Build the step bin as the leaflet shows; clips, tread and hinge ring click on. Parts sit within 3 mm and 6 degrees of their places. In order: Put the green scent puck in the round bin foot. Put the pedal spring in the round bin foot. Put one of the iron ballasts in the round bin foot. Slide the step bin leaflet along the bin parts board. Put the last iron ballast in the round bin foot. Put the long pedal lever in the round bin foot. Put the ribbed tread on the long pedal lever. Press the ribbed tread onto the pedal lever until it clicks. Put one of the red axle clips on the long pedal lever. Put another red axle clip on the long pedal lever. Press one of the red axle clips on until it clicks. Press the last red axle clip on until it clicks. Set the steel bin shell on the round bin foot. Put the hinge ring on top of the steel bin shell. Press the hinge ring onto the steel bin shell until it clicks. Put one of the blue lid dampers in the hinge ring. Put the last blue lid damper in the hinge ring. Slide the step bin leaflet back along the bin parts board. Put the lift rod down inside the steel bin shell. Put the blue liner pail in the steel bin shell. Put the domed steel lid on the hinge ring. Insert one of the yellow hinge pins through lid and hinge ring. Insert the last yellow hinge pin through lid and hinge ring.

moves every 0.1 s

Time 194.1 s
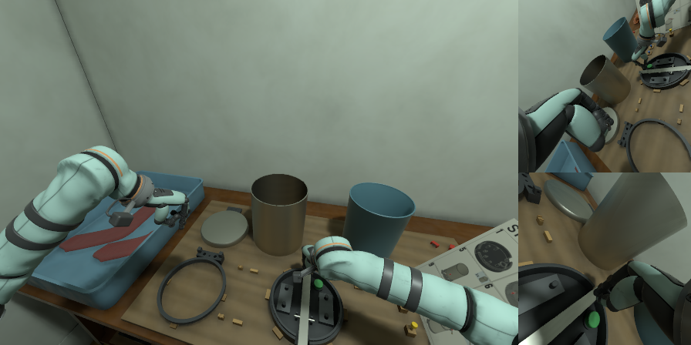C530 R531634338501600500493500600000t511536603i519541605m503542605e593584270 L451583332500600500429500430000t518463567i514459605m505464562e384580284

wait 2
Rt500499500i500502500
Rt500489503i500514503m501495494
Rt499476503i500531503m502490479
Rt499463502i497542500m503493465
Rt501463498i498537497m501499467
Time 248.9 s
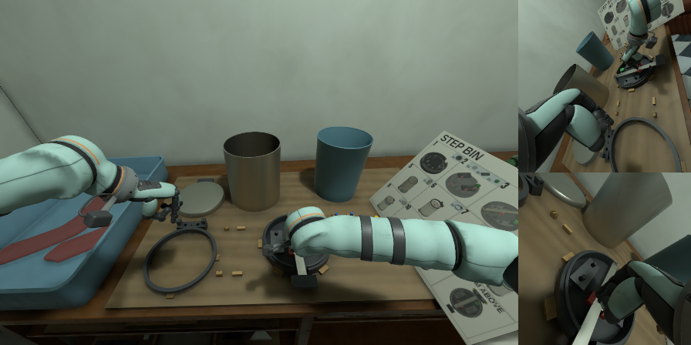C535 R516617330501600500501500600000t518537568i514540605m505536563e583560276 L449578322500600500429500430000t518463567i514459605m505464562e372540263

R501504499
R501509499
R501510500501501501500
R501509500
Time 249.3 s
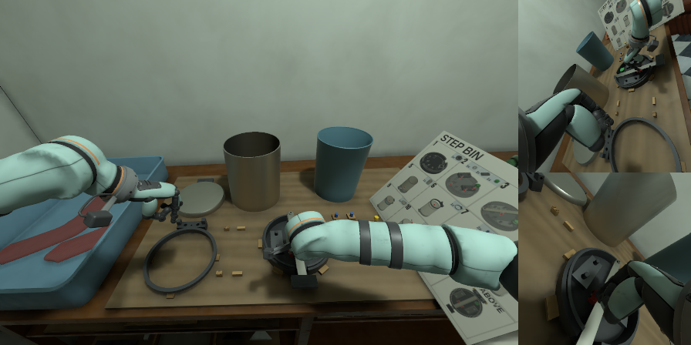C535 R516620330501600500501500600000t518537568i515540604m505536563e583562276 L449578322500600500429500430000t518463567i514459605m505464562e372540263

R501511500500500500500
R501514500i499503501e496506501
R501514499
Ri499505502
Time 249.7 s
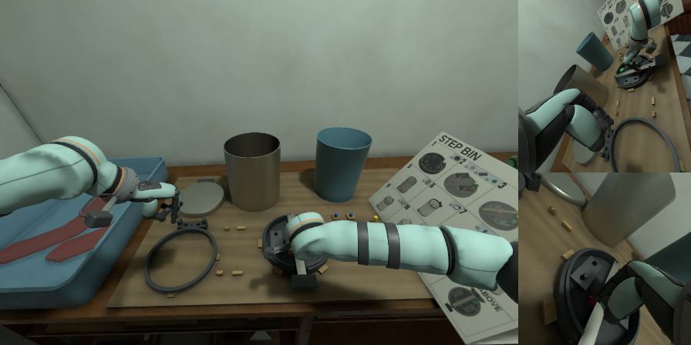C534 R516621333500600502502498600000t518537568i515535603m505536563e582562277 L449579322500600500429500430000t518463567i514459605m505464562e372540264

Ri499506502
hold
Ri499507503
Ri499508503
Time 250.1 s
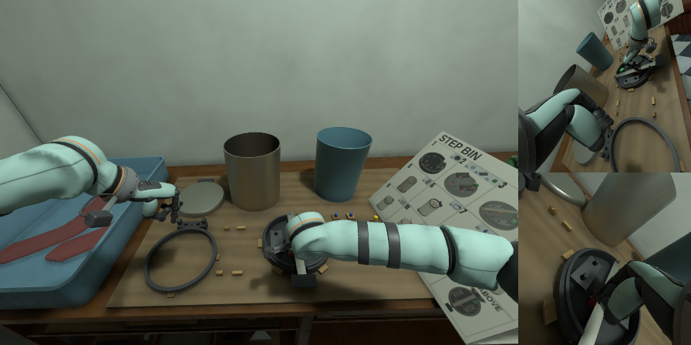C535 R516621333500600502502498600000t518536568i515534602m505536563e582562277 L448578322500600500429500430000t518463567i514459605m505464562e372540264

R501512497i498509503
R500506496i498510503
R500498495i498511504
R500492496
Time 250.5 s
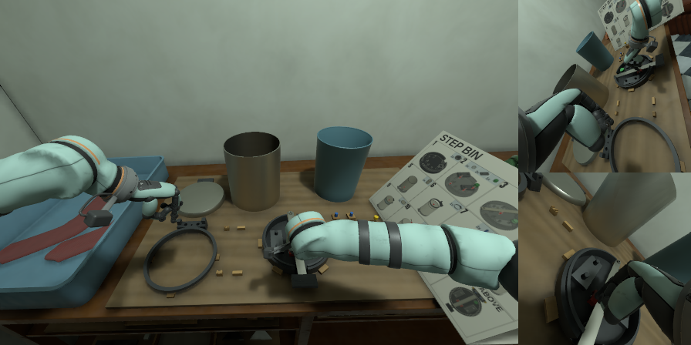C535 R516620331500600501502499600000t518536568i515538604m505536563e583561277 L448578322500600500429500430000t518463567i514459605m505464562e372540264

R500487497i498510503
R500489497i500501500
R500494497i500497499
Ri501495499
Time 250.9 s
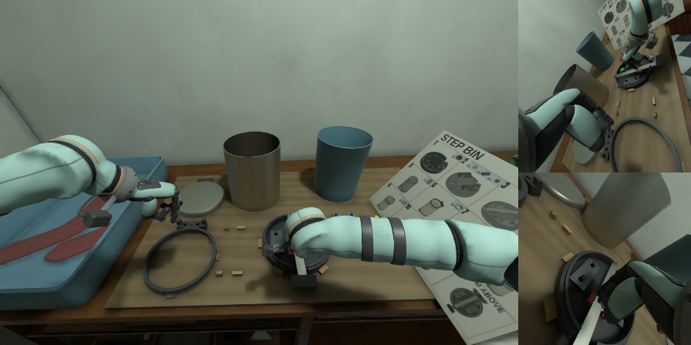C535 R515617330500600501502499600000t518537568i514543605m505536563e583559276 L449578322500600500429500430000t518463567i514459605m505464562e372540263

R501499499
hold
hold
R501495499
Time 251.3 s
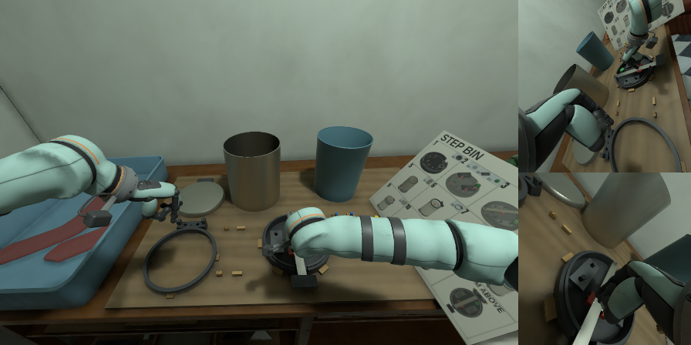C535 R515617330500600501502499600000t518537568i515540604m505536563e583559276 L449578322500600500429500430000t518463567i514459605m505464562e372540263

R501491498
hold
R500497499
hold
